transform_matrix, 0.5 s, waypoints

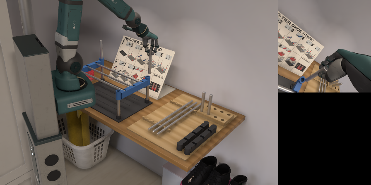R 518 85 320, 6 1 -100, 99 14 6, 5, tips 15 36 124, 26 56 126, 5 56 125. Base. Camera -290 -1240 929, 43 76 -48, 88 -48 2
matrix: -0.142 0.988 0.060 0.518 0.990 0.142 0.014 0.085 0.005 0.061 -0.998 0.320; gripper: 0.005; thumb: 0.015 0.036 0.124; index: 0.026 0.056 0.126; middle: 0.005 0.056 0.125
base: 0.000 0.000 0.000

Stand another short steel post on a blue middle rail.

matrix: -0.161 0.985 0.057 0.515 0.987 0.160 0.021 0.097 0.012 0.060 -0.998 0.308; gripper: 0.000; thumb: 0.018 0.050 0.119; index: 0.021 0.043 0.121; middle: 0.005 0.050 0.122
